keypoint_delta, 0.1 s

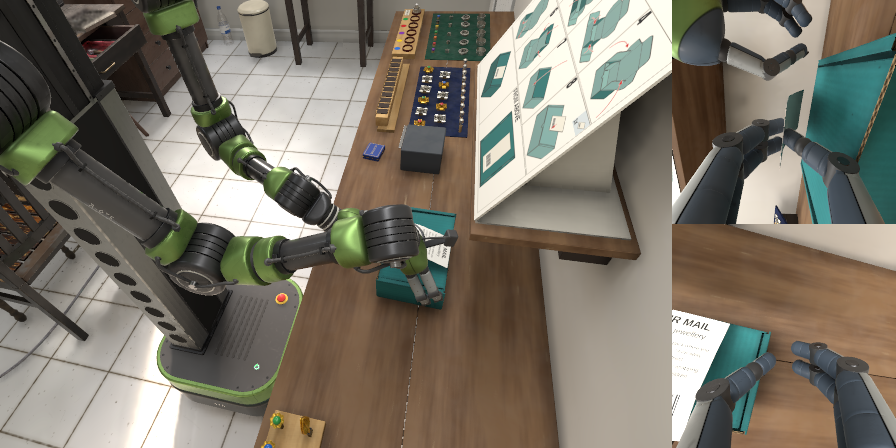R 117 668 404, 36 92 -14, 2 -15 -99, 17, tips 0 -18 145, 12 16 147, -12 16 146. L 78 662 531, 96 1 -28, -1 100 1, 0, tips 0 6 144, 12 -6 146, -12 -6 146. Base. Camera 1581, -7 76 65, 100 9 0

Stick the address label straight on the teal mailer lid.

R500500500500501504500499495t500500500i500500500m500500500 L499504501496521502500513501t500484491i500515492m500516492 B500500500
